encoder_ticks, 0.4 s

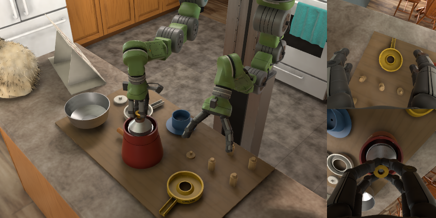R joints -23 46 41 27 117 151 105, 619 34 222, 0 0 -100, 82 57 0, 0, tips 19 -7 144, 18 5 145, -18 12 146, -18 -12 146. L joints 11 -20 76 78 136 116 -123, 572 321 246, 61 21 -77, 33 -94 0, 126, tips 18 74 147, 18 -75 146, -18 -75 146, -18 74 146. Torso joints 797. Base. Camera 1249 840 1057, -53 -57 -63, -72 69 -1
1785,2571,2514,2357,3381,3772,3246,0,19,-7,144,18,5,145,-18,12,146,-18,-12,146,2178,1819,2917,2941,3595,3373,648,126,18,74,147,18,-75,146,-18,-75,146,-18,74,146,797,0,0,2048

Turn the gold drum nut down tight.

1786,2583,2463,2420,3323,3836,3772,0,19,1,141,18,-10,137,-18,-5,138,-18,6,137,2177,1818,2920,2941,3592,3376,647,126,18,73,147,18,-74,146,-18,-74,146,-18,74,146,796,0,0,2048
